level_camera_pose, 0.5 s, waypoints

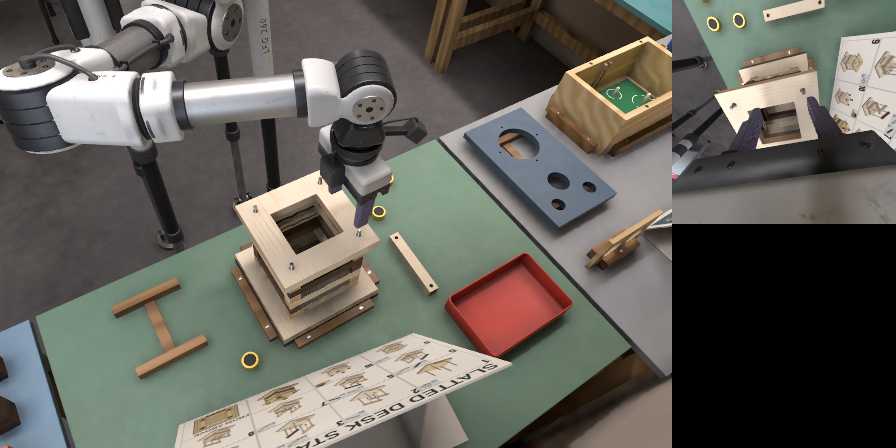R 55 600 445, 0 100 1, 53 1 -85, 62. Base. Camera 841, 5 83 56, 100 -6 0
R514650361500600501553501415062 B500500500

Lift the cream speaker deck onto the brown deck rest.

R507653346500600501553501415062
